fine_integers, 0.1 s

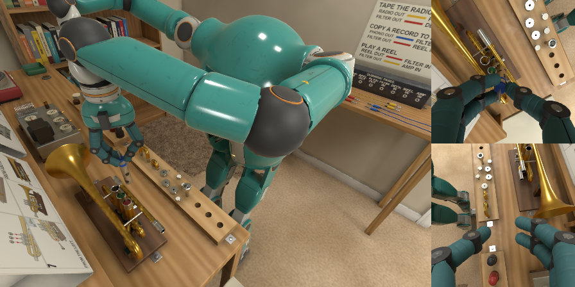R 366 -290 1071, 5 56 -83, 100 -10 0, 30, tips 0 -24 146, 12 23 147, -12 23 147. L 458 9 1047, -2 0 -100, -81 59 2, 5, tips 0 10 145, 12 -11 147, -12 -11 146. Base. Camera 599 397 1397, -58 -51 -63, -69 72 6
36570,-29030,107123,-19802,-17937,-6115,2971,0,-2394,14557,1152,2287,14686,-1152,2288,14685,45832,935,104744,14164,-27825,-234,462,0,1043,14529,1152,-1129,14666,-1151,-1129,14621,0,0,0

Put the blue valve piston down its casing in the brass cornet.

36566,-29016,107126,-19792,-17928,-6132,2980,0,-2424,14565,1152,2310,14706,-1151,2311,14705,47882,-1478,104544,14191,-27888,-126,0,0,76,14140,1151,-325,14366,-1152,-448,14396,-6,0,0
